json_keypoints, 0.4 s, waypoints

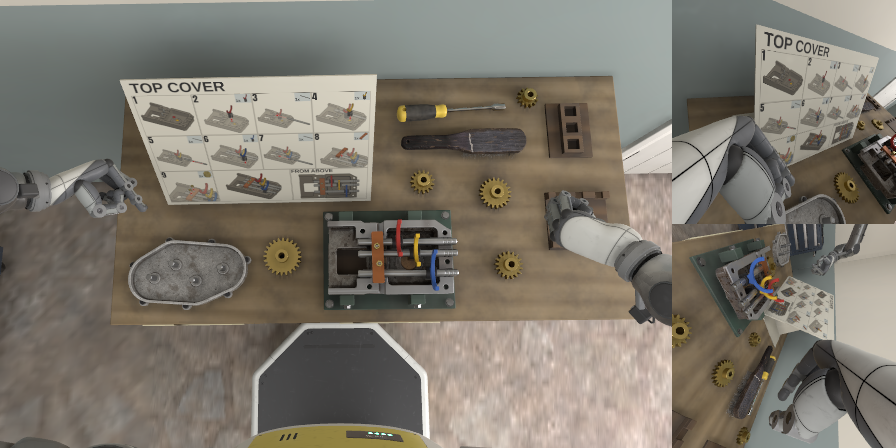R 459 -391 195, 71 -17 -68, 21 98 -3, 6, tips 16 35 134, 17 67 136, 7 47 80, -11 44 71. L 471 351 157, -44 -68 -59, -89 27 36, 0, tips 22 -48 87, 19 -51 134, 6 -47 80, -11 -43 72. Base. Camera 273 -5 1051, 18 1 -98, -1 -100 -1
{"right": {"points": [372.8, -370.5, 276.7, 455.9, -403.7, 195.6, 461.4, -378.0, 194.9], "thumb": [15.9, 34.7, 134.5], "index": [16.7, 67.0, 135.8], "middle": [6.5, 47.3, 80.3], "ring": [-10.9, 43.6, 71.0]}, "left": {"points": [524.4, 432.4, 227.4, 462.5, 354.0, 160.1, 480.3, 348.6, 153.0], "thumb": [22.5, -47.7, 87.1], "index": [18.6, -51.4, 134.4], "middle": [6.5, -47.1, 80.0], "ring": [-11.1, -43.2, 71.5]}, "base": [0.0, 0.0, 0.000]}

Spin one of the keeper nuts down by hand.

{"right": {"points": [372.9, -370.8, 276.5, 455.9, -404.2, 195.4, 461.4, -378.2, 194.7], "thumb": [15.9, 34.5, 134.4], "index": [16.1, 67.2, 135.8], "middle": [6.5, 47.4, 80.4], "ring": [-10.9, 43.7, 70.7]}, "left": {"points": [497.8, 266.7, 238.2, 447.1, 210.0, 144.8, 464.1, 199.5, 144.1], "thumb": [22.4, -47.9, 87.4], "index": [18.3, -52.4, 135.1], "middle": [6.5, -47.2, 80.3], "ring": [-11.1, -43.2, 71.4]}, "base": [0.3, 0.2, 0.001]}
